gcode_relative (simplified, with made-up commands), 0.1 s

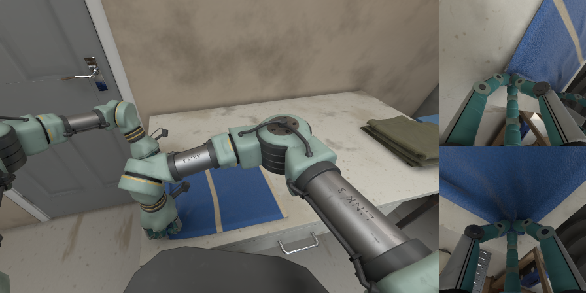R 326 186 797, 0 0 -100, -91 -41 0, 5, tips 0 -13 146, 9 4 146, -8 3 146. L 511 258 813, -20 -42 -88, 0 -90 43, 0, tips 0 4 147, 9 -7 149, -5 -4 149. Base. Head 6 42. Camera 109 12 1331, 74 8 -67, 10 -99 0

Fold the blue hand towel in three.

T1 G91 G1 X0.1 Y-0.9 Z4.9 A0.0 B0.0 C-1.0 S29.5
T2 G91 G1 X0.3 Y-1.7 Z4.9 A1.0 B0.1 C0.5 S45.9
